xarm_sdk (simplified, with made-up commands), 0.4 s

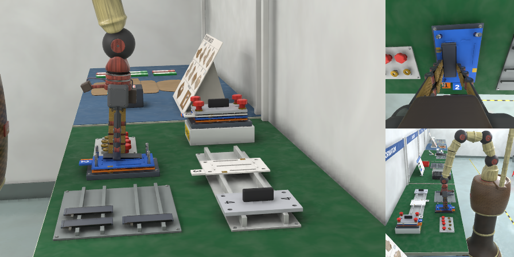R 465 79 855, -7 5 -100, -1 -100 -5, 37. Base. Camera 469 -1563 1277, 12 97 -22, 99 -12 -2
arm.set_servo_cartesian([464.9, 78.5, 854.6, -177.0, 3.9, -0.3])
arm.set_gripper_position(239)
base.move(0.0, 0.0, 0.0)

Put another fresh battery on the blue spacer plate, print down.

arm.set_servo_cartesian([466.9, 77.0, 854.0, -177.1, 3.9, -0.3])
arm.set_gripper_position(336)
base.move(0.1, 0.0, 0.0)
